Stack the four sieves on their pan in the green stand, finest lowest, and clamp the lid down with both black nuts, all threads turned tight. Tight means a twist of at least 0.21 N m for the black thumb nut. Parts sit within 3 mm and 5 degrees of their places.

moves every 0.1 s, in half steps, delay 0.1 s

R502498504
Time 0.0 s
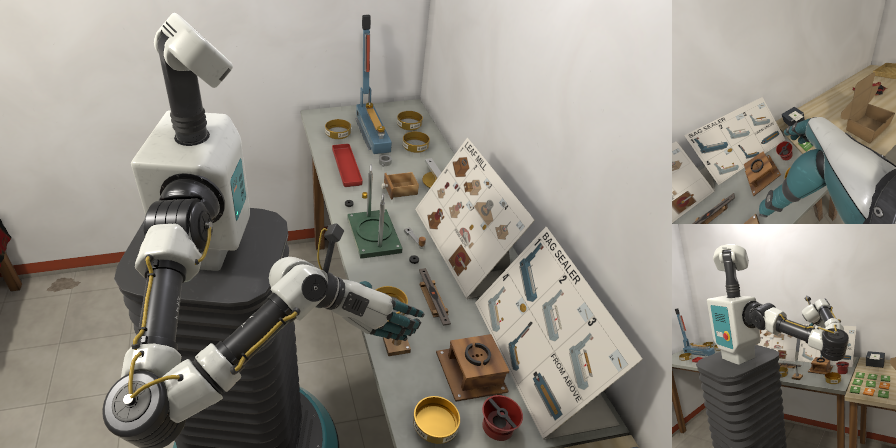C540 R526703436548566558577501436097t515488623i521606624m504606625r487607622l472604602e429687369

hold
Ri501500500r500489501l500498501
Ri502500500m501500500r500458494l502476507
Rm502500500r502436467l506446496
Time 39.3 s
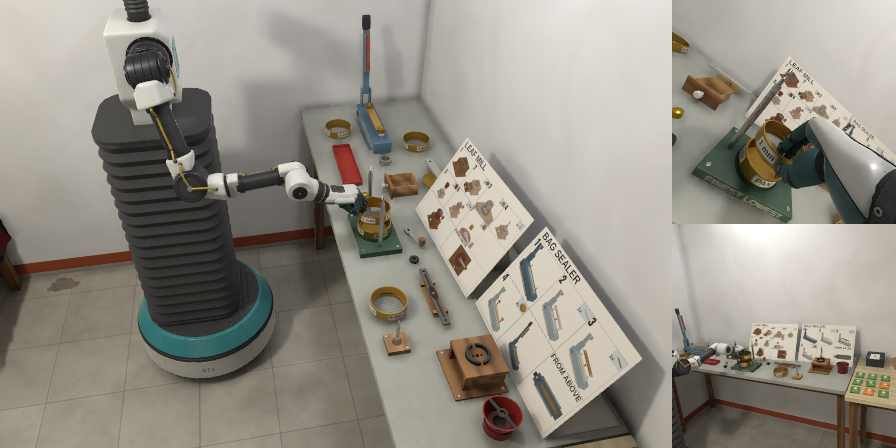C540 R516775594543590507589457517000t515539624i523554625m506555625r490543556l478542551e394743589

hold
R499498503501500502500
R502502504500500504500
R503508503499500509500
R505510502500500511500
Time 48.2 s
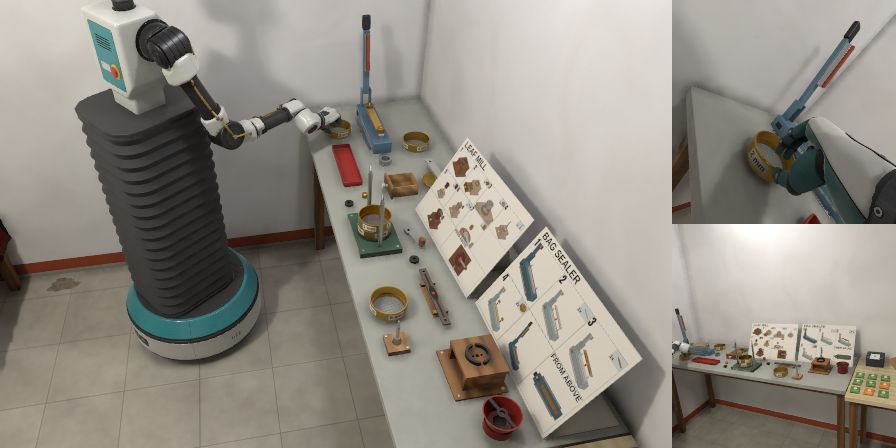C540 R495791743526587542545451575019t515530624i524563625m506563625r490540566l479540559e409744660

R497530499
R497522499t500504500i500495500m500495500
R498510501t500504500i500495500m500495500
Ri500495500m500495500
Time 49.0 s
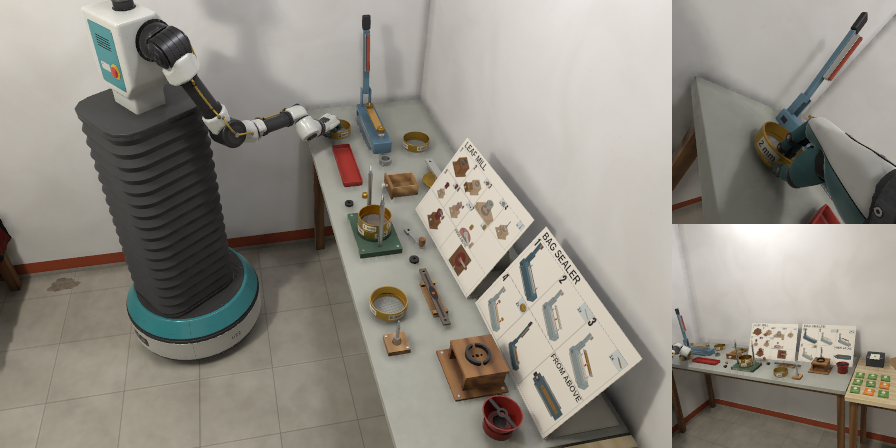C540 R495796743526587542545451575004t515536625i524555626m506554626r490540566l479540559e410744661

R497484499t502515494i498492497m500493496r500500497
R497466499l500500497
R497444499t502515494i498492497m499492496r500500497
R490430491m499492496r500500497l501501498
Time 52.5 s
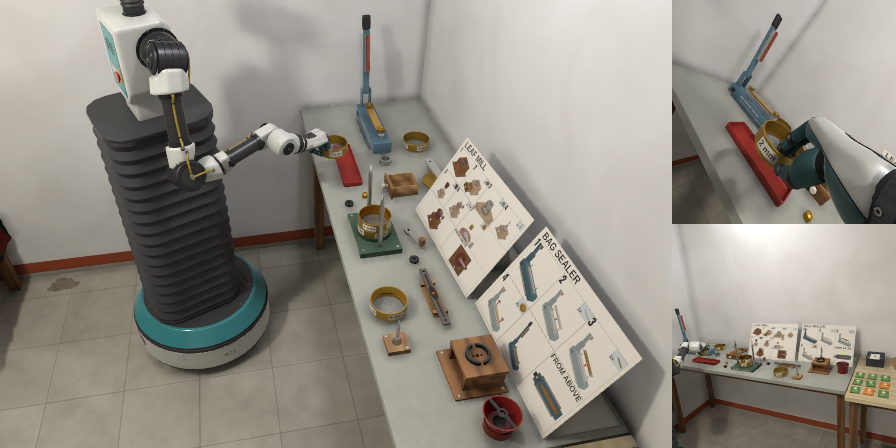C540 R490771662537587532567451557001t515538624i524553626m507554625r490543556l478542551e384745596

B500468425
B501470430
B501473438
B501477447
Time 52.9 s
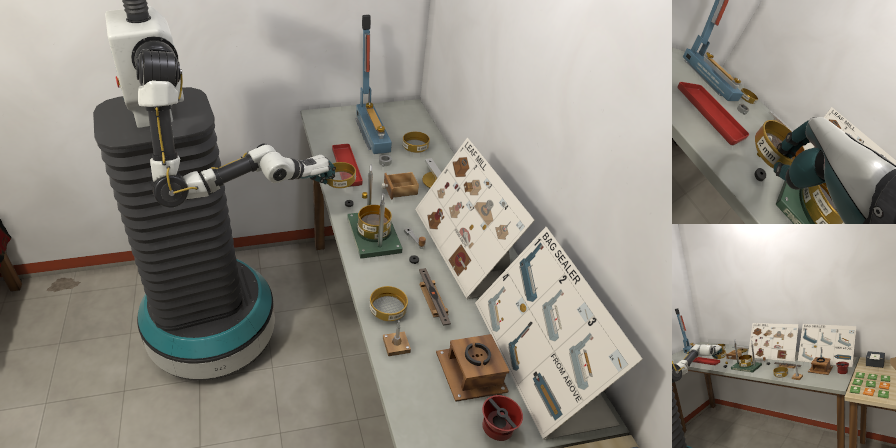C540 R492771622543587523577451541001t515538624i524553626m507554625r490543556l478542551e375745581

B500482458
B500488471
B500494485
hold
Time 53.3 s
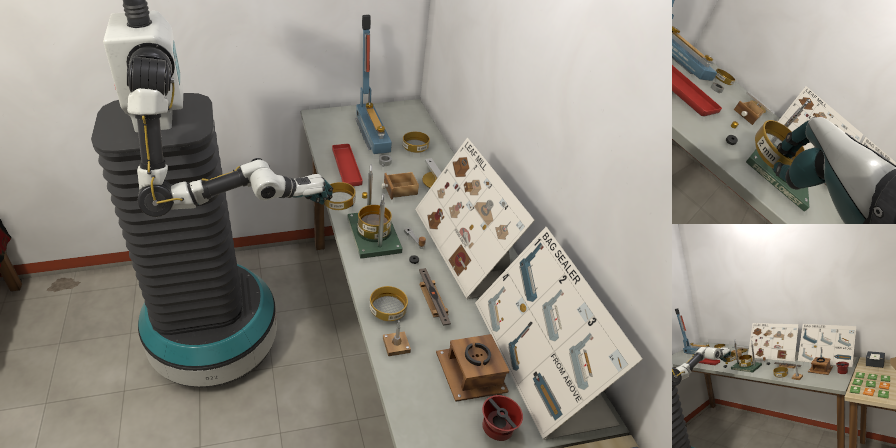C540 R489771602545587519581451532001t515538624i524554626m507554625r490543556l478542551e370745575

hold
hold
hold
hold
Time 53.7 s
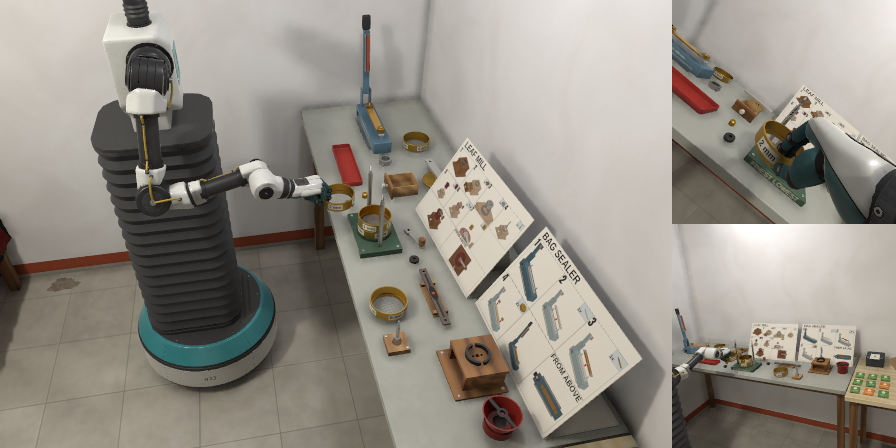C540 R489771602545587518581451532001t515538624i524554626m507554625r490543556l478542551e370745575

hold
hold
hold
R505492496
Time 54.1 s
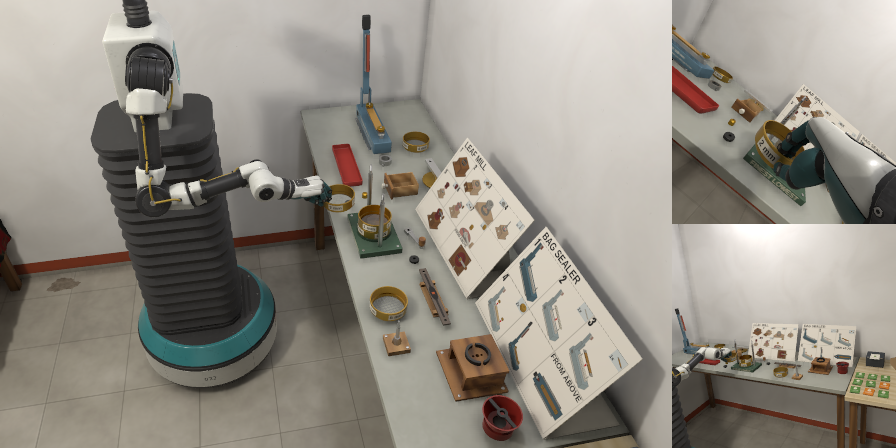C540 R489771602545587518581451532001t515538624i524554626m507554625r490543556l478542551e370745575

R514486487500502500500
R530476474500508500500
R548472464500512500500
R572474465499518498500
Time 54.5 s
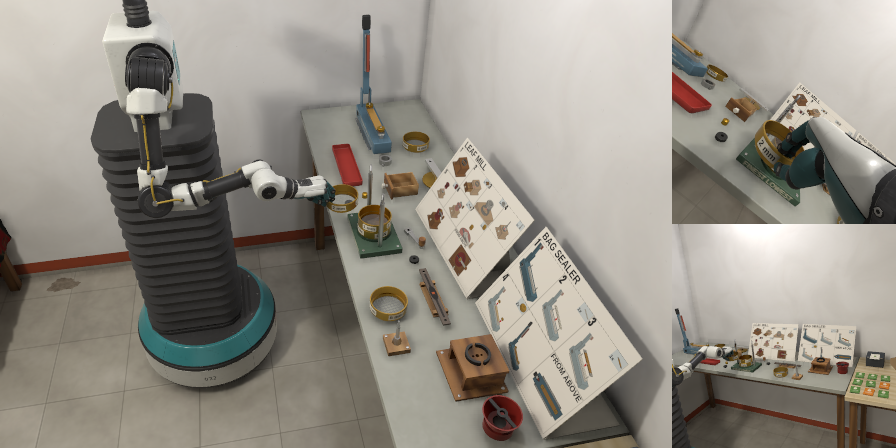C540 R495768597546587517583451529001t515538624i524553626m507554625r490543556l478542551e374744572

R591486474499522498500
R592500491499522498500
R580510505498516501500
R557514510498510501500
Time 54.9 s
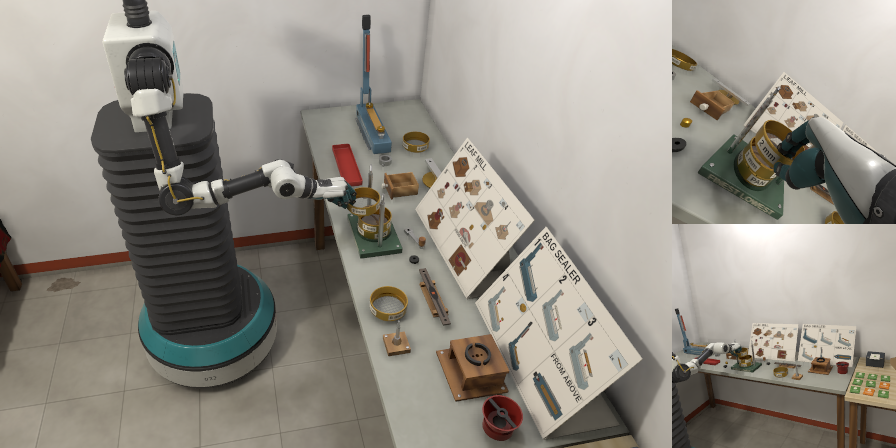C540 R512768593547587510586451518001t515538624i524553626m507554625r490543556l478542551e389746580

R534508509499506498500
R515502504
hold
hold
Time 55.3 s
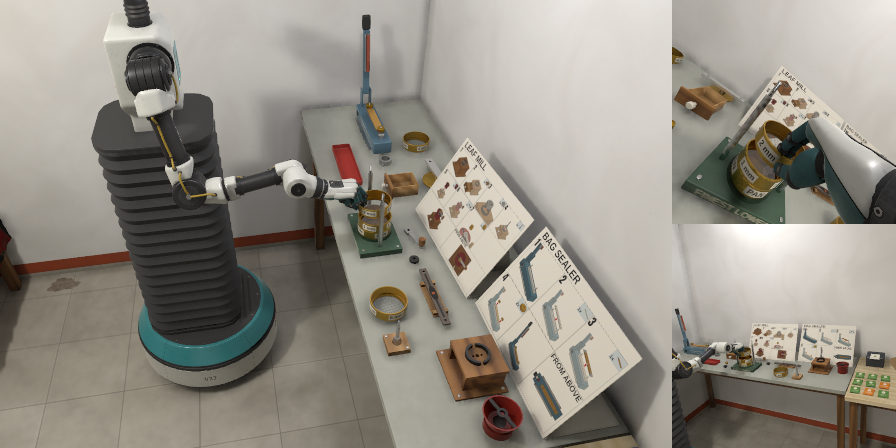C540 R517769594548587509586451516001t515538624i524553626m507554625r490543556l478542551e394746584

hold
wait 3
R496496502
hold
hold
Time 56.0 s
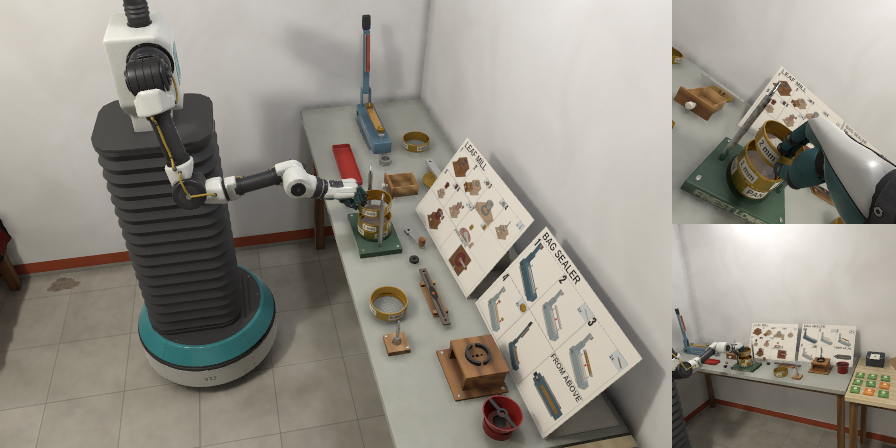C540 R516769594548587509586451516001t515538624i524553626m507554625r490543556l478542551e393746584

R498496501
hold
hold
R501498502499500503500
R501502502499500507500t502516494m499493497
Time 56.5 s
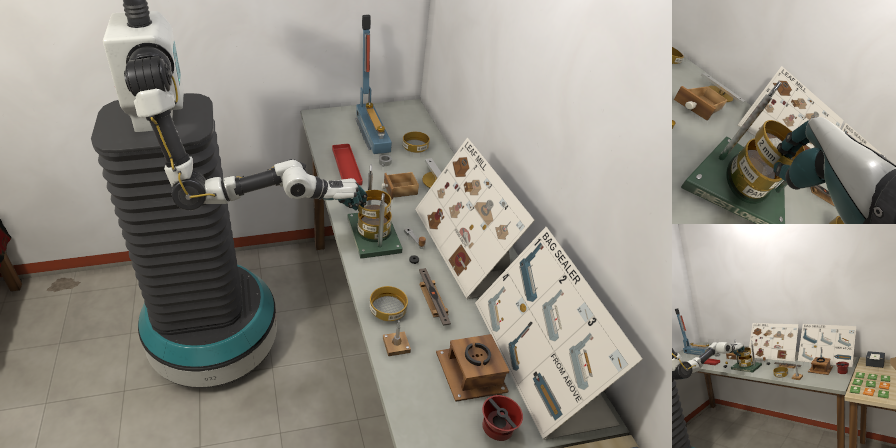C540 R516769594548587509586452516001t515538624i524553626m507554625r490543556l478542551e393746584

R503506503498500512500
R503510503498500516500
R503508503498500516500
R502506504498500512500
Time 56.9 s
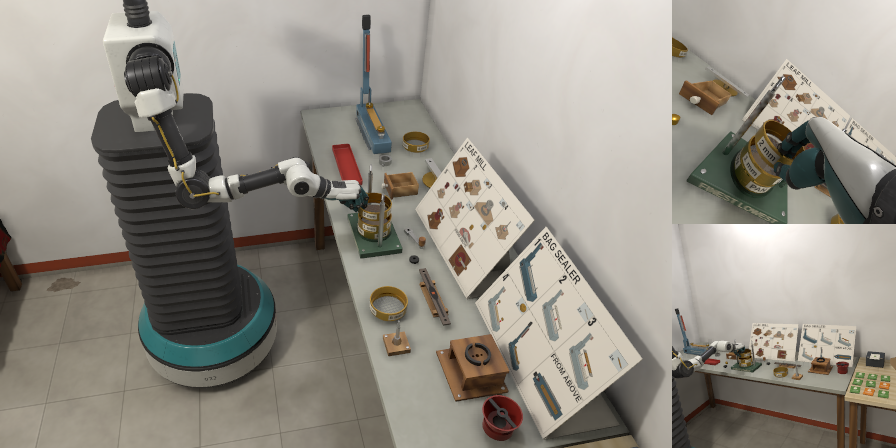C540 R517772594539592508590460517001t515538624i524554626m506554626r490543556l478542551e397745585

R499504503
R499506503
R501504502
R503502503
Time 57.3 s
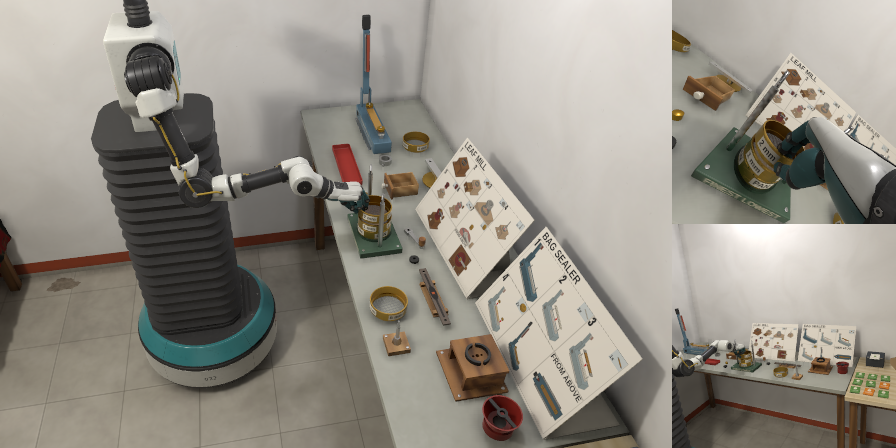C540 R517774594537593507591463517001t515538624i524554626m506554626r490543556l478542551e398745586

R502502504500500496500
R496508502501500493500
R494512501502500490500
R494510501502500488500
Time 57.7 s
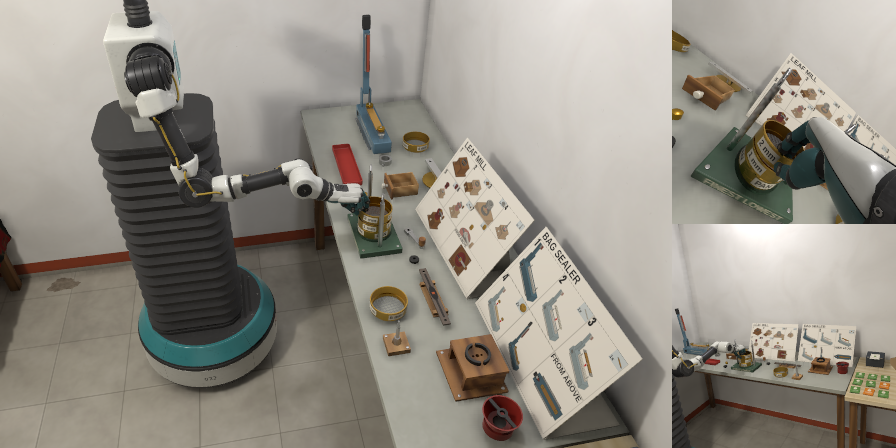C540 R517776594540591508590459516001t515538624i524554626m506554626r490543556l478542551e397746586

R496504502
R498500501t502512496i499495499m499495498
Rt501504499i500498500m500498500
Rt500499500i500501500m500501500
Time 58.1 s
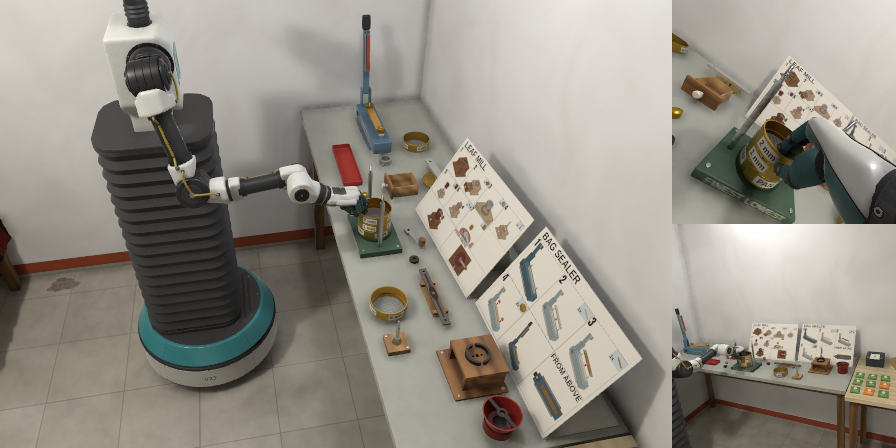C540 R517777594543590508588456516002t515538624i524554626m506554626r490543556l478542551e396746586

Rt500497500i500504500m500503500
Rt500495499i500505499m500505499
Rt500492500i500510499m500509499r500499502l501498504
Rt500494500i500507499m500507499r500498506l500499503
